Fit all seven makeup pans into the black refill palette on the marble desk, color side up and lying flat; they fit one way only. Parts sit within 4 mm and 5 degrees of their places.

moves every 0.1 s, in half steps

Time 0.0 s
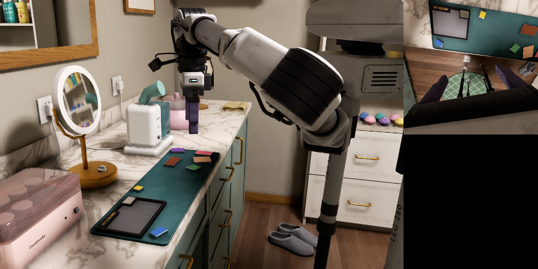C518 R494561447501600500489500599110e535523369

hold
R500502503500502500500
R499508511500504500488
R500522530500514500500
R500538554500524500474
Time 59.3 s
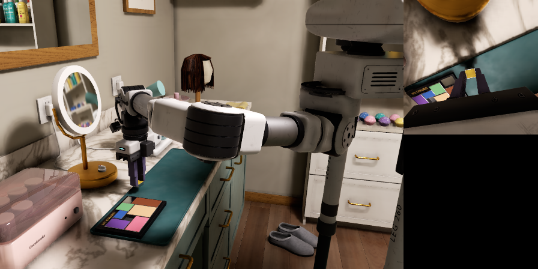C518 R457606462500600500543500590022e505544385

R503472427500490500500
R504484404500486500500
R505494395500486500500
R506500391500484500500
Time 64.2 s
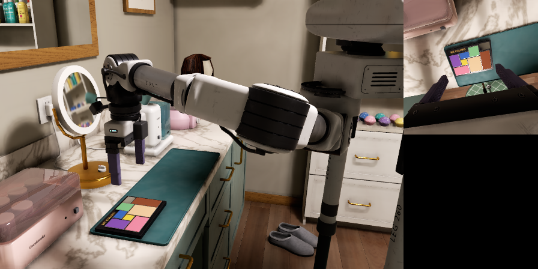C518 R459585430500600500525500597110e526535370

hold
hold
hold
hold
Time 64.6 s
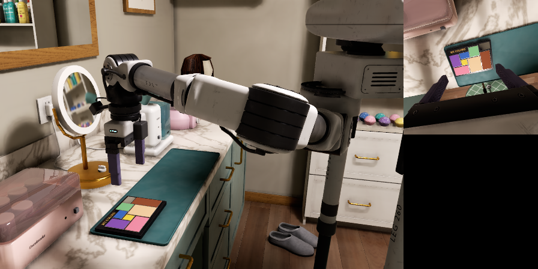C518 R459585430500600500526500597110e526535370

done
